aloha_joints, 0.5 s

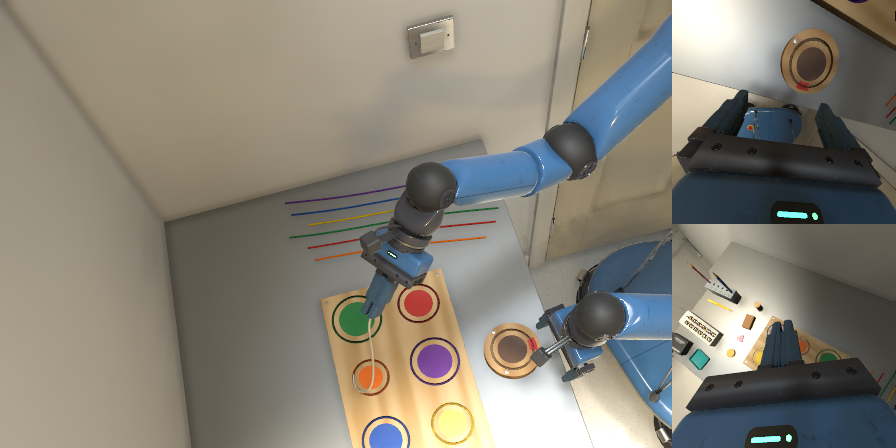R joints -7 53 74 14 -81 165, 811 -68 1170, 66 33 -67, 44 -90 0, 3. L joints -17 15 102 7 -106 -163, 525 53 901, 15 -16 -98, -6 -99 15, 94. Torso joints 681. Camera 894 424 2384, -7 -48 -88, -90 40 -15
[-0.298, 0.269, 1.784, 0.116, -1.858, -2.849, 1.00, -0.126, 0.928, 1.296, 0.249, -1.421, 2.876, 0.03, 0.681]

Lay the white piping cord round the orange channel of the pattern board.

[-0.298, 0.269, 1.783, 0.116, -1.858, -2.849, 1.00, -0.063, 0.857, 1.355, 0.290, -1.437, 2.823, 0.04, 0.681]
